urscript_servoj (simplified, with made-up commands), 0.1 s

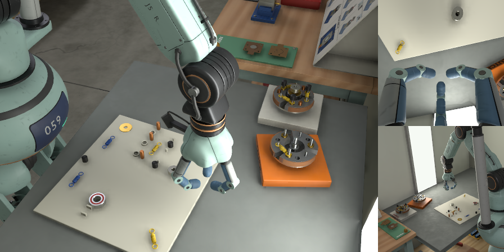R joints 12 37 99 3 37 -55, 500 -105 94, 1 0 -100, 75 66 1, 24, tips 0 -20 132, 17 10 133, -17 10 133. Torso joints 302. Base. Camera 639 -614 717, -24 70 -67, 95 32 0
servoj([0.2049, 0.6542, 1.7305, 0.0437, 0.6513, -0.9545])
rq_move(213)
set_thumb([0.000, -0.020, 0.132])
set_index([0.017, 0.010, 0.133])
set_middle([-0.017, 0.010, 0.133])
set_torso([0.302])
set_base([0.000, 0.000, 0.0000])

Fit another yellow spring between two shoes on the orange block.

servoj([0.2982, 0.6470, 1.7986, 0.0554, 0.6004, -1.0063])
rq_move(212)
set_thumb([0.000, -0.021, 0.132])
set_middle([-0.017, 0.010, 0.132])
